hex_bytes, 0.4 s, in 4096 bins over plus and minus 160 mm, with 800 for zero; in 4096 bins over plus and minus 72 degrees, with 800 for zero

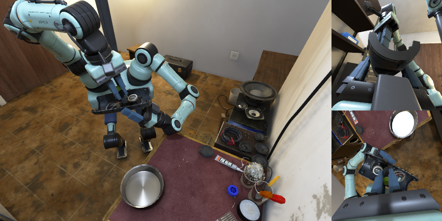R -150 322 438, 20 98 8, -75 21 -63, 15. L -139 381 465, -72 -69 -7, -2 -8 100, 88. Camera 624, 0 67 74, 100 1 0

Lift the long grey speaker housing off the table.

8068027FC7FE7FDD38FFF8008008008008008002C1
